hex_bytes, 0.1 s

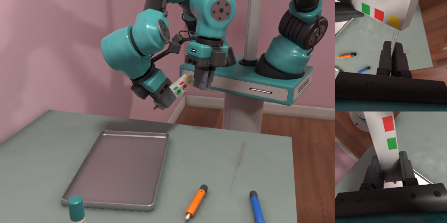R -11 359 893, 49 79 37, 61 0 -79, 29. L 87 321 893, -14 99 -8, 79 16 60, 6. Camera 476, 0 41 91, 100 1 0

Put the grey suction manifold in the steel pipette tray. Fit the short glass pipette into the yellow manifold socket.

800800800800800800FEA7EB8037FF7FE7ED82DFFF
